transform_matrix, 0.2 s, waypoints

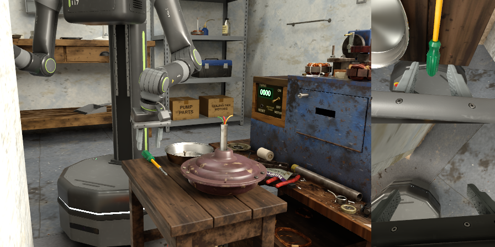R 424 -234 624, 0 0 -100, 0 -100 0, 110. L 342 341 502, -22 -22 -95, 70 -71 0, 46. Camera 1217 816 778, -91 -36 -21, -37 93 0
right matrix: 1.000 0.000 -0.002 0.424 0.000 -1.000 -0.002 -0.234 -0.002 0.002 -1.000 0.624; gripper: 0.110
left matrix: 0.676 0.704 -0.217 0.342 0.669 -0.710 -0.220 0.341 -0.309 0.004 -0.951 0.502; gripper: 0.046

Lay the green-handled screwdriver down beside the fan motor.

right matrix: 1.000 0.001 -0.001 0.424 0.001 -1.000 -0.001 -0.234 -0.001 0.001 -1.000 0.624
left matrix: 0.673 0.708 -0.214 0.340 0.673 -0.707 -0.220 0.340 -0.307 0.004 -0.952 0.491
